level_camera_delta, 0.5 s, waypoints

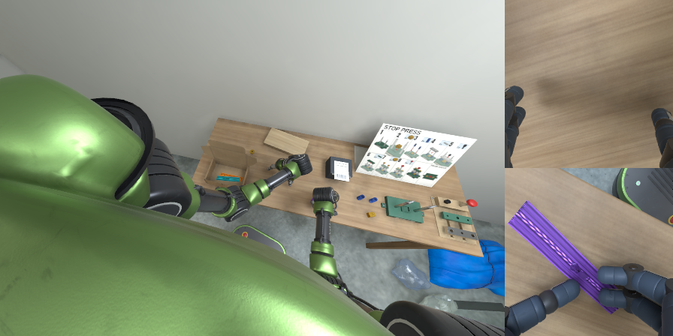R 369 915 226, 0 100 0, -96 0 -29, 15, tips 0 -17 130, 12 16 131, -12 16 130. L 154 873 375, -2 100 1, -81 -2 58, 126, tips 0 75 146, 12 -74 146, -12 -74 147. Base. Camera 919, 0 90 44, 100 0 0

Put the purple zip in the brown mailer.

R500502499500500500491t500505500i500495500m500496500 L500500500t500500499i500500500m500500500 B500500500
